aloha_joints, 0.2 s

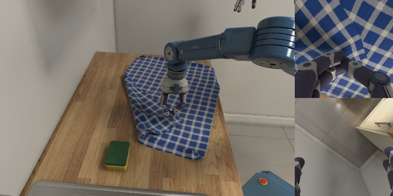R joints 112 4 4 3 -108 -91, 693 -256 228, -2 7 -100, 5 100 7, 126, tips 0 -75 146, 12 74 147, -12 74 147. L joints 157 55 97 -63 -67 61, 468 503 43, -7 9 -99, -61 -79 -3, 0, tips 0 3 144, 12 -5 146, -12 -3 146. Torso joints 706. Camera -14 1048 646, 60 -53 -60, -65 -76 2
[2.740, 0.966, 1.694, -1.102, -1.161, 1.066, 0.00, 0.000, 0.003, 0.144, 0.012, -0.005, 0.146, -0.012, -0.003, 0.146, 1.951, 0.074, 0.070, 0.046, -1.888, -1.582, 1.00, 0.000, -0.075, 0.146, 0.012, 0.074, 0.147, -0.012, 0.074, 0.147, 0.706]

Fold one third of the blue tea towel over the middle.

[2.753, 0.972, 1.710, -1.113, -1.167, 1.079, 0.00, 0.000, 0.006, 0.144, 0.012, -0.006, 0.146, -0.012, -0.006, 0.146, 1.961, 0.074, 0.091, 0.045, -1.878, -1.582, 1.00, 0.000, -0.075, 0.146, 0.012, 0.074, 0.147, -0.012, 0.074, 0.147, 0.706]
